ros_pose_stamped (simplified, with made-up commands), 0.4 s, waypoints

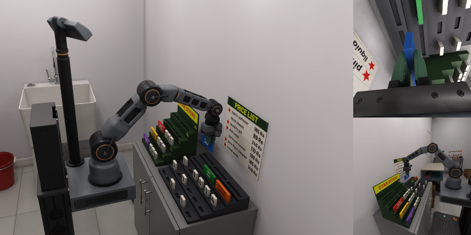R 596 -11 227, 0 0 -100, -100 1 0, 11. Base. Camera -90 -1188 978, 35 84 -42, 93 -37 4
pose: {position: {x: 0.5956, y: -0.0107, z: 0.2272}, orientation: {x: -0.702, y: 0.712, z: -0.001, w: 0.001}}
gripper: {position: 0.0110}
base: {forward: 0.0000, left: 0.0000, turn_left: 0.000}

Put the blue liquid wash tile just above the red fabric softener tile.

pose: {position: {x: 0.5576, y: 0.1290, z: 0.2611}, orientation: {x: -0.702, y: 0.712, z: 0.003, w: 0.002}}
gripper: {position: 0.0000}
